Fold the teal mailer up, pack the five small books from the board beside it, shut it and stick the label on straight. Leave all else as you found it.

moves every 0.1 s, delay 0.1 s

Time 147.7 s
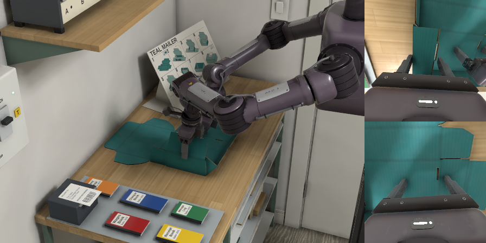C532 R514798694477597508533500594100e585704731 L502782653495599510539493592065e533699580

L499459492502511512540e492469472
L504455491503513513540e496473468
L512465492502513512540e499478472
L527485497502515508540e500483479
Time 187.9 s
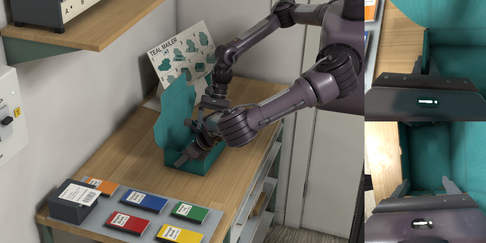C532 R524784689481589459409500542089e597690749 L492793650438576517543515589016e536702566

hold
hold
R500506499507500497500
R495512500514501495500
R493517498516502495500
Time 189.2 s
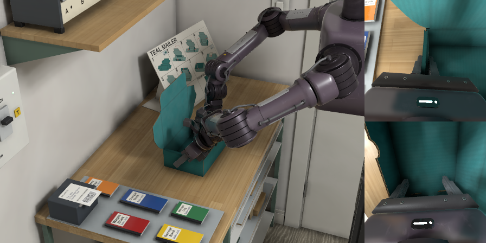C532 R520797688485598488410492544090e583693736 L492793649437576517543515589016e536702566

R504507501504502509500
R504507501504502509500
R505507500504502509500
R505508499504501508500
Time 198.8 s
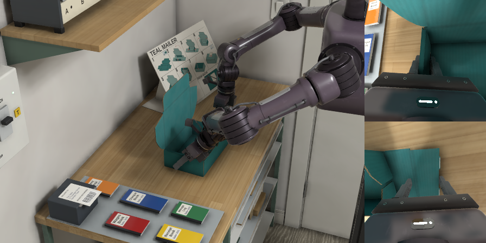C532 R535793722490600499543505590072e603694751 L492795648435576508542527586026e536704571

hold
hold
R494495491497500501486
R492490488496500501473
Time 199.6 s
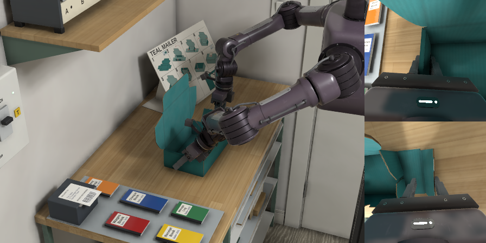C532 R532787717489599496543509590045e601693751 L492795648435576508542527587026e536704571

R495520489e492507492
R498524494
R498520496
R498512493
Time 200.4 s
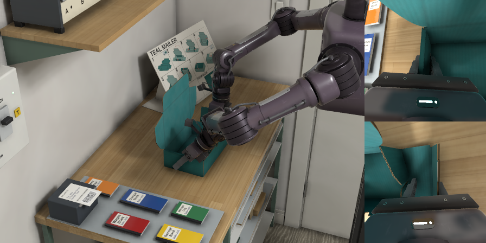C532 R529794711488599495543510590045e597697747 L492795648435576508542527587026e536704571

R491476483501500500500
R487475475501500499520
R482480464501500499500
R480488460501500500500e470496474
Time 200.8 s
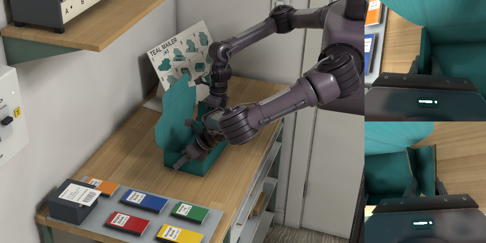C532 R526784703489599496543509590053e593694745 L492795648435576508542527587026e536704571

R487494473501500500500e481497482
hold
R499500499
hold
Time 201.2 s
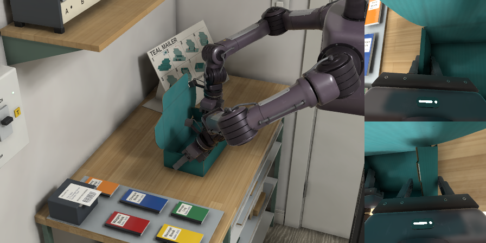C532 R521782694490599498543507590065e585693738 L492795648435576508542527587026e536704572

R499500499
hold
hold
R504484515507499505509
R509468531513499510500
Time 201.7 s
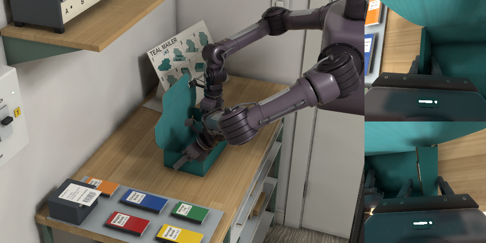C532 R521781695489599498543506590065e585693738 L492795648435576508542527587026e536704571

R511464538515500512500
R511469538515500511500
R511475538515499511500
R511481539515498512500e526488520
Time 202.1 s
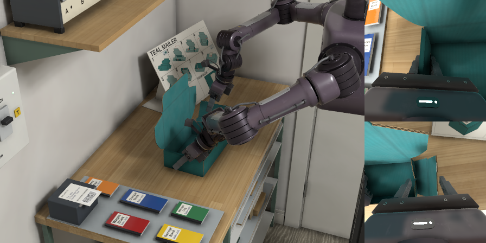C532 R526766711471594520542494590074e594686748 L492795648435576508542527587026e536704571

R512490542514498513500e533490521
R513501543513498512500
R512515538512498510500
R508528528509498508500
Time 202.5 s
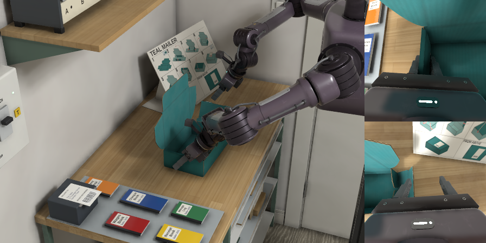C532 R532764730454581537542483589074e608683757 L492795648435576508542527587026e536704571

R501534508505499505500
R493532487
R484518468e468516483 L499511498
R479503457
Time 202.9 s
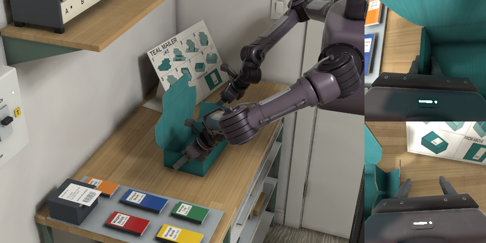C532 R532777731449575542542479588074e613688758 L492795648435576508542527587026e536704571

R479494455
R480492456e466519472
R480494457
R480498459
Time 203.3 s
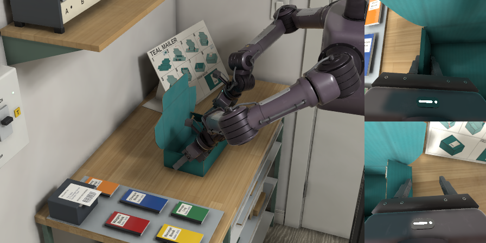C532 R523774712448575541542480589074e598695748 L492795648435576508542527587026e536704571

R485505468
R490512478
R495518488e498511491
R498520495500499500491e503509496
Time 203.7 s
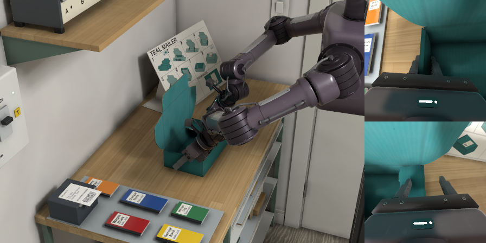C532 R517777701449575542542479588074e589702737 L492795648435576508542527587026e536704571

R500521499e501503499
R501519502500500499500e499499500
R501512502
hold
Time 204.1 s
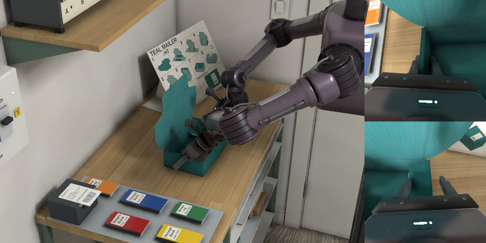C532 R517785700449575541542480589068e589704736 L492795648435576508542527587026e536704571

hold
hold
hold
hold
R502507505501500499484
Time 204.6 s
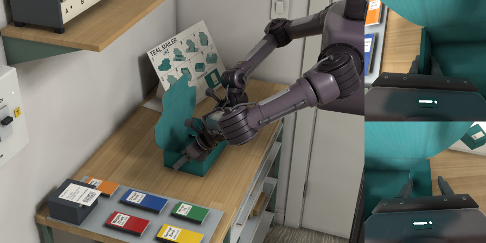C532 R517785700449575541542480589066e589704736 L492795648435576508542527587026e536704571

R503512508501500499460
R503512507500500499460
R501509503500500500460
R500508502501500500460
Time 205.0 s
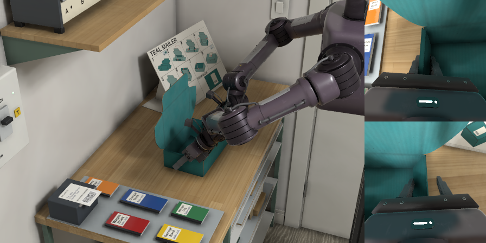C532 R518789702449576541541480589052e590704737 L492795648435576508542527587026e536704571

R500507503501500499473
R501506506
R501506507501501499490
R502507508504501498500
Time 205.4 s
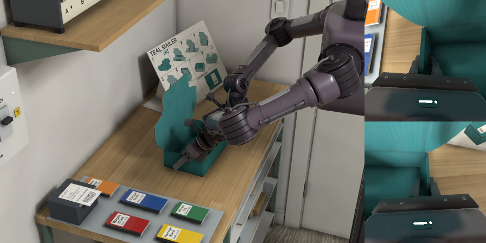C532 R518791701448576540541481589020e589704736 L492795648435576508542527587026e536704572

R502508508507501497504
R502508508507501497500
R502509508506501497508
R502509509
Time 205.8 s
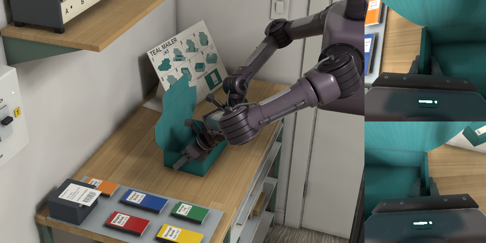C532 R518791702449575543541477588018e589705735 L492795648435576508542527587026e536704572

R502509509
R501506507
R501507506
R501510506
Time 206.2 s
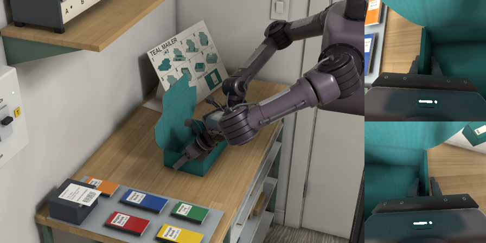C532 R519793703451575545540474588027e589706734 L492795648435576508542527587026e536704572

R501513506
R501515507
R501515507
hold
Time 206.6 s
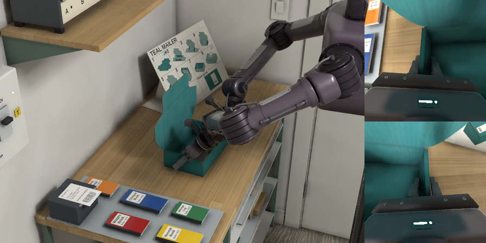C532 R519794703451575544540474588027e588706734 L492795648435576508542527587026e536704572

hold
hold
R499505504503500501518e496499497 L500503499501500503519
R498498502e496499497 L500496500
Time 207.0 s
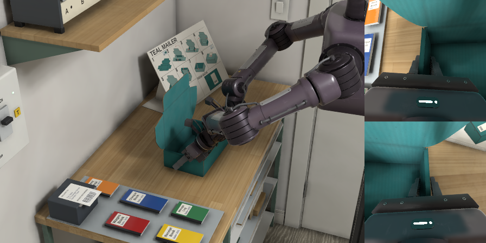C532 R519794703452576544540474588027e589706733 L492795648435576508542526587026e536704572

R497495501 L501494501
R500492500 L502490501
R508476494 L509475499
R513458491500500501500 L515458497501500502540e500493485
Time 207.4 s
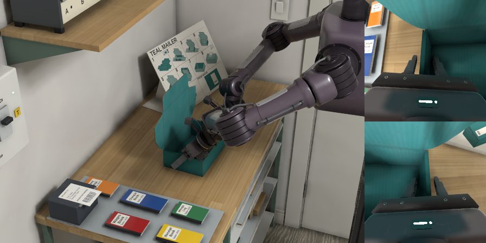C532 R518792703452575546540472587045e588707733 L492792648434575508542527587045e536703570

R514451493499497500500e521518506 L515454489500500500540e502494480
R511453498497493499500e527519509 L510460481500499498533e505495476
R508463504496489499500e525497523 L501477468501498495500e506492469
R505473508494485498500 L492493458502498492500e509486462
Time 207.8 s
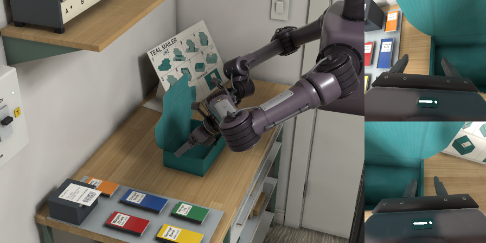C532 R523772700449577539533476591045e597713736 L497774642435576509542525587092e537701561

R503478510493484498500 L483501453502498490500e511483462
R502480509493483498500 L478503455503498489500e511484468
R503481508492483498500 L474504458503498489500e509487477
R503481509492483498500 L471505461503498489500e506489485
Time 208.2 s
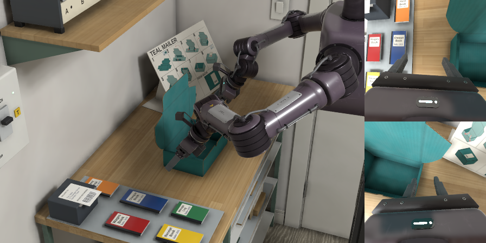C532 R524763704445581518509484598045e608702751 L489774623447584510542516589092e542694544

R502481510493483498500 L469505463503498489500
R501482510494482497500 L468506463503498489500
R500485510495482497500 L468507463503498489500
R498486510496482498500 L471505466503498489500
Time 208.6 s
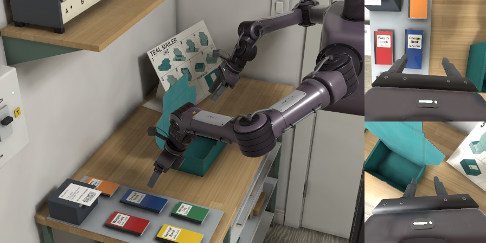C532 R525755709446584495483494598045e620693759 L474777606462591513541505591092e544690539

R497489509497482498500 L483503479501498493500
R495490509499482497500 L495500493
R495491510500482497500
R494492510500483498500
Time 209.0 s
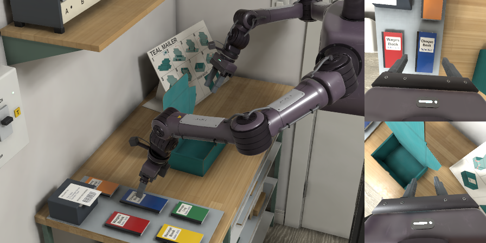C532 R522750713453586479456499590045e622689760 L468778599469594514540499592092e543690541

R493493509501483498500
R492493508502482498500e480492496
R492494508502482498500e477489495
R492494509502482498500e477488494
